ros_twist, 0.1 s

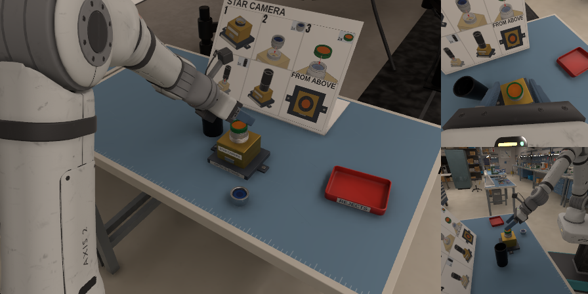R 543 385 1003, 70 10 -70, 14 -99 -1, 63. Camera 155 -208 1499, 38 67 -64, 85 -52 -4

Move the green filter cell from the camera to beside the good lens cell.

twist: {linear: {x: -0.002, y: -0.002, z: -0.073}, angular: {x: 0.00, y: 0.00, z: 0.00}}
gripper: {position: 0.063}
